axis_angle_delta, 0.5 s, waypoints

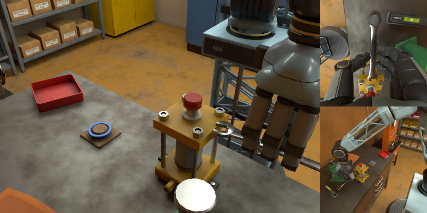R 621 279 1072, 8 0 -100, 100 1 8, 12, tips 0 -20 175, 30 14 177, 0 15 177, -30 16 177. Base. Camera 1010 342 1398, -65 -49 -58, -61 79 0

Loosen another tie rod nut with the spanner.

position: -7.4 0.4 -0.1; rotation: 0.00 0.02 1.00 11.3; gripper: 0.0; thumb: 0.0 1.9 -0.8; index: 0.0 -1.2 -0.5; middle: 0.0 -1.0 -0.4; ring: 0.0 -1.4 -0.6
base: 0.0 0.0 0.0
